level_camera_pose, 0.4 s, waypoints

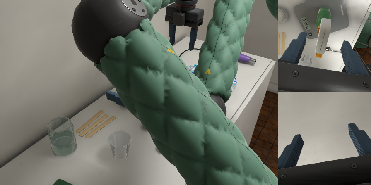R -35 388 576, -81 11 57, -58 0 -82, 81. L 144 414 875, 1 100 0, 81 -1 -58, 62. Camera 716, 0 57 82, 100 -1 0
R491597394419511557442500418081 L536604469501600500581499442062

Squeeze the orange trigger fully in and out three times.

L538588472500600500581500442062
